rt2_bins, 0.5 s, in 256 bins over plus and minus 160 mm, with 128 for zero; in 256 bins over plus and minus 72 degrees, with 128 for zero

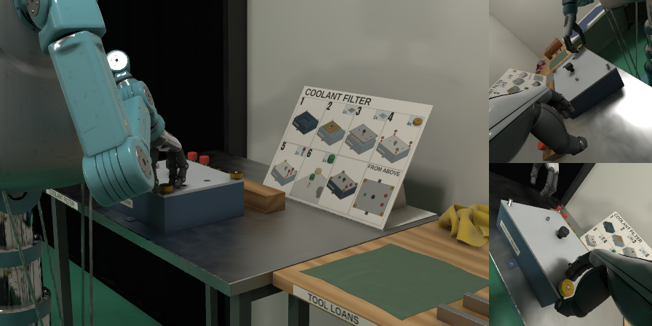R 303 -117 108, 1 -1 -100, 95 31 1, 46, tips 15 17 124, 24 78 125, 6 78 125. L 439 228 123, 0 0 -100, -16 99 0, 50, tips 15 -14 124, 22 -79 125, 4 -79 125. Base. Camera -445 -1349 511, 60 76 -24, 79 -62 0

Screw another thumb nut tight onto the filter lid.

0 128 128 128 128 128 196 133 128 128 128 128 128 128 128 128 128 128 128 128 128 128 128 122 128 128 128 128 128 128 128 128 128 128 128 128
